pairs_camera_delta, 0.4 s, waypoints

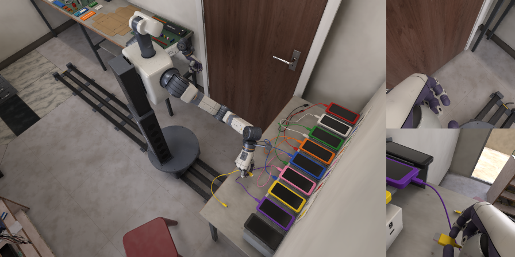R 286 234 1252, 32 72 61, -69 62 -37, 4, tips 18 33 107, 18 59 108, 7 45 63, -10 43 56, -22 41 51. L 16 -394 1762, -6 96 28, -86 9 -51, 14, tips 17 -26 106, 17 -67 108, 7 -43 74, -10 -40 66, -21 -39 60. Base. Camera 2104, -10 -54 -84

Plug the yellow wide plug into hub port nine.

R: position x=+33 y=+56 z=+44 rotation rx=+0.5 ry=+0.3 rz=-0.4 grip=-4 thumb thumb_x=+0 thumb_y=+7 thumb_z=-4 index index_x=+2 index_y=-8 index_z=-4 middle middle_x=+0 middle_y=+0 middle_z=+1 ring ring_x=+0 ring_y=+0 ring_z=+0 little little_x=+0 little_y=+0 little_z=+0 | L: position x=+0 y=+0 z=+0 grip=+1 thumb thumb_x=+0 thumb_y=+1 thumb_z=+1 index index_x=+0 index_y=+0 index_z=+0 middle middle_x=+0 middle_y=+0 middle_z=+0 ring ring_x=+0 ring_y=+0 ring_z=+0 little little_x=+1 little_y=+0 little_z=-1 | base forward=+0 left=+0 turn_left=+0.0
